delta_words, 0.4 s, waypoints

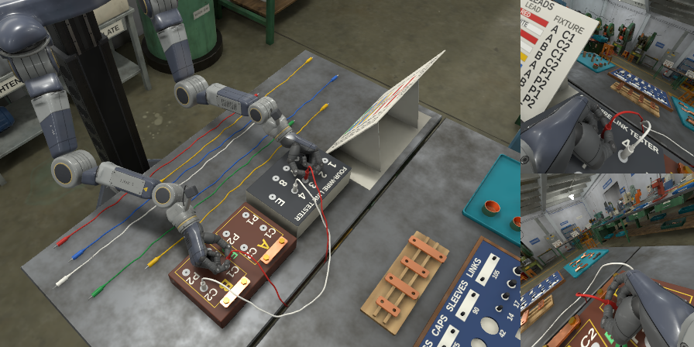R -78 975 493, 87 45 -18, -19 -2 -98, 0, tips 15 36 105, 20 57 107, 6 45 62, -10 43 55, -22 42 50. L 130 960 750, 6 54 -84, -100 -2 -9, 0, tips 19 -36 106, 18 -57 108, 6 -45 63, -11 -44 56, -22 -42 51. Base. Camera 1058, 0 78 62, 100 1 0

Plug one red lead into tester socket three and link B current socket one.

R right 1 away 3 tipaway 4 cw 1 tipright 1 open 1t501506498i500491494m500500500r500500500l500500500 L left 1 down 4 away 1 tipaway 0t500482490i505520485m500500500r500500499l500500501 B500500500
